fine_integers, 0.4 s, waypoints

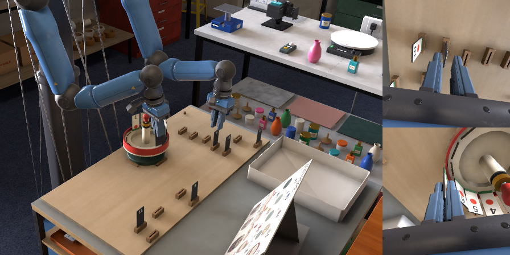R 445 -23 164, 7 12 -99, -97 23 -4, 6. L 540 209 122, 0 -10 -99, -100 0 0, 18. Base. Camera 1314 -1081 1066, -48 69 -54, 80 60 6
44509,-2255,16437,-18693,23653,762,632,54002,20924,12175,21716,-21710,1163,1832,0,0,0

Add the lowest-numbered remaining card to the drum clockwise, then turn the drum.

42926,-1674,14874,-18736,24171,997,32,54025,20924,12162,21718,-21712,1166,1832,12,14,1
